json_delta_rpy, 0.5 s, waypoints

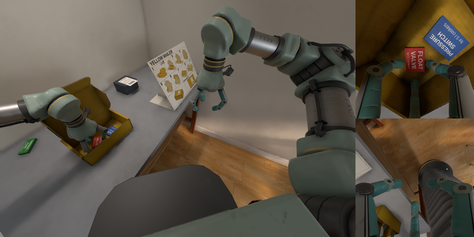R 426 -200 199, 0 0 -100, -98 18 0, 59, tips 0 -37 139, 33 19 139, -32 19 139. L 468 282 39, 7 8 -99, 49 -87 -3, 53, tips 0 35 146, 30 -17 147, -29 -17 147. Base. Camera 104 -17 504, 67 -15 -73, -22 -97 0

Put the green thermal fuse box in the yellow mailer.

{"right": {"position": {"x": -0.2, "y": -0.2, "z": 0.2}, "thumb": {"thumb_x": 0.0, "thumb_y": 0.7, "thumb_z": -0.6}, "index": {"index_x": -0.2, "index_y": 0.4, "index_z": 0.1}, "middle": {"middle_x": -0.3, "middle_y": 0.1, "middle_z": 0.1}}, "left": {"position": {"x": -0.2, "y": -0.3, "z": 73.7}, "thumb": {"thumb_x": 0.0, "thumb_y": 0.3, "thumb_z": 0.0}, "index": {"index_x": 0.2, "index_y": 0.3, "index_z": -0.1}, "middle": {"middle_x": -0.4, "middle_y": -0.1, "middle_z": 0.1}}, "base": {"forward": 0.0, "left": -0.1, "turn_left": 0.0}}
